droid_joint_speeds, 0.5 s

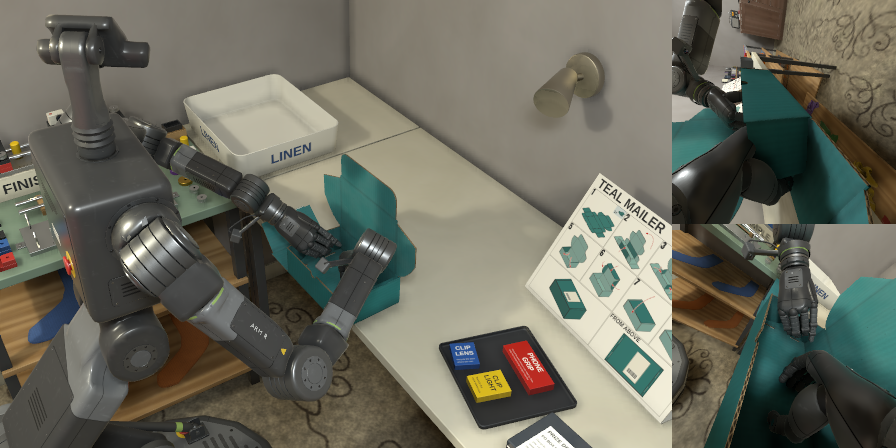R joints 32 19 -33 90 58 -76 -44, 454 -64 767, 1 1 -100, 24 97 2, 42, tips 16 19 123, 21 76 125, 4 76 125, -12 77 121, -27 79 109. L joints 44 46 -75 107 28 -27 -29, 467 94 767, 70 1 -71, 0 100 1, 0, tips 12 -36 124, 20 -48 123, 4 -51 125, -12 -53 121, -27 -86 109. Torso joints 286. Base. Camera -191 -1135 1894, 39 69 -60, 86 -51 -2

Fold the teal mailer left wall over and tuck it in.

[-0.01, 0.01, 0.00, 0.04, -0.01, -0.01, 0.02, 0.56, 0.000, 0.000, 0.000, 0.000, 0.000, 0.000, 0.000, 0.000, 0.000, 0.000, 0.000, 0.000, 0.000, 0.000, 0.000, 0.13, 0.11, 0.02, 0.25, 0.13, -0.18, 0.01, 1.00, 0.015, -0.071, -0.062, -0.002, 0.045, -0.029, 0.002, 0.029, -0.017, 0.002, 0.012, -0.005, 0.000, 0.011, 0.000, 0.001, 0.000, 0.000, 0.000]
